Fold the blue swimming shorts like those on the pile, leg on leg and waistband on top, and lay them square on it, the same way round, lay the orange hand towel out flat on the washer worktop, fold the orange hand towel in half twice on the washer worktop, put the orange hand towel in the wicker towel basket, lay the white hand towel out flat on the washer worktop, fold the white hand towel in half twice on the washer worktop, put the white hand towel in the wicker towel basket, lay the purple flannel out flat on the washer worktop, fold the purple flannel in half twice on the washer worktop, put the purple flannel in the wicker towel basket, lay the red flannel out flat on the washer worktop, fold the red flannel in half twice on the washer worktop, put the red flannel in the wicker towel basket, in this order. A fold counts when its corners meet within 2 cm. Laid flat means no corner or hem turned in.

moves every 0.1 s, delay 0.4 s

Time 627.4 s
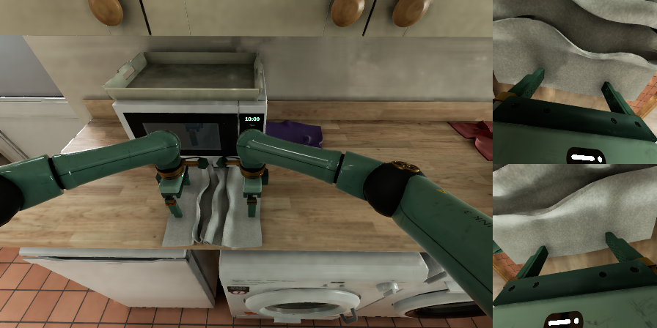C546 R501632342500600500499500600110e559567302 L446634341500600500501500400110e397561291 E500546

hold
hold
R500501500 L500501500
hold
R502501499 L500501499
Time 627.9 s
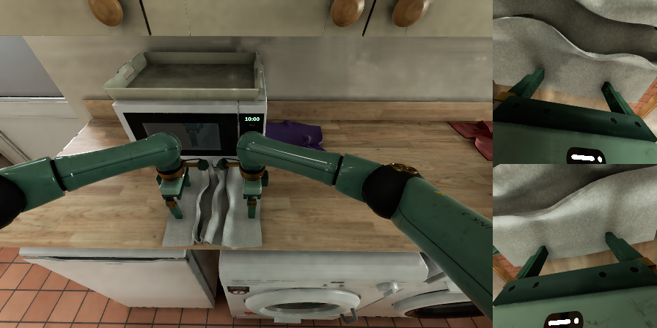C546 R501633343500600501499499600110e559567302 L446634341500600500501500400110e397562291 E500546

R509501500
R518501500
R523501500
R523501500
R522501501 L500502500
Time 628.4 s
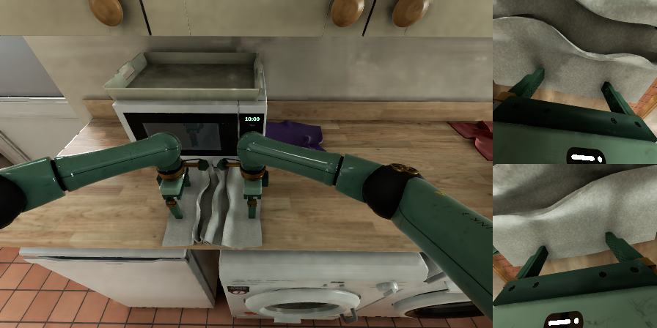C546 R502633343500600501499499600110e561567302 L446634341500600500501500400110e397562291 E500546

R523502501
R523502500 L500501499
R523501500
R523502500
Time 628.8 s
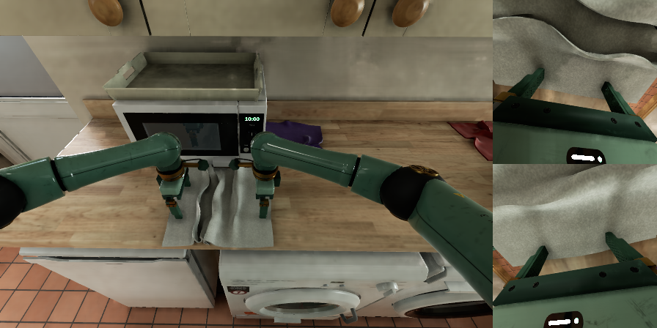C546 R510633343500600501499499600110e567567302 L446634341500600500501500400110e397562291 E500546

R523502500
R524502500
R524502500
R523502500
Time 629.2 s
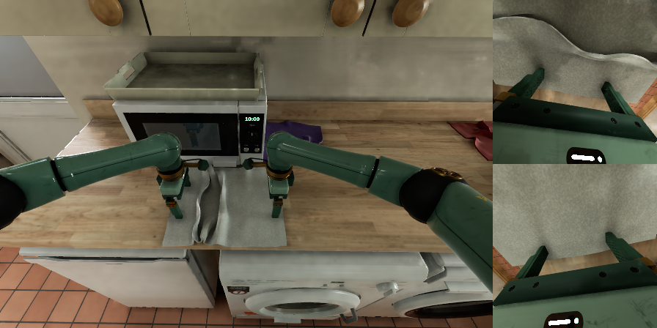C546 R520633343500600501499499600110e577567300 L446634341500600500501500400110e397562291 E500546

R523502500
R524502500
R522502500
R514501500
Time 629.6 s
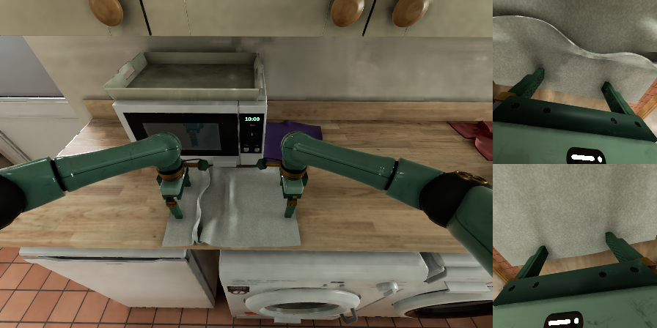C546 R530633344500600501499499600110e584567298 L446634341500600500501500400110e397562291 E500546

hold
R502502500
hold
hold
